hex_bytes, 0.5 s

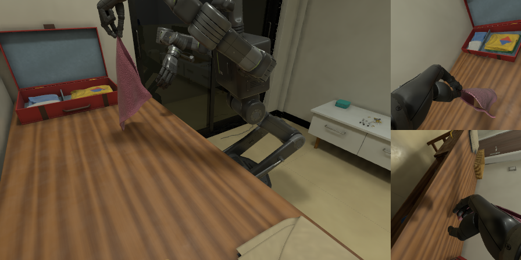R -159 328 996, -60 79 -9, 30 12 -95, 36, tips 15 21 124, 21 73 125, 4 72 125, -12 73 122, -27 75 109. L -274 82 810, 4 100 0, 100 -4 4, 0, tips 12 -37 126, 23 -49 125, 7 -53 127, -10 -43 56, -22 -42 51. Base. Camera 471, 0 51 86, 100 0 0

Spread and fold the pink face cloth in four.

7647F47DB79D7C58549E780080080080080080080080080080080080080080080077B7EF7F48348104E6FFF800800800800800800800800800800800800800800800800800800
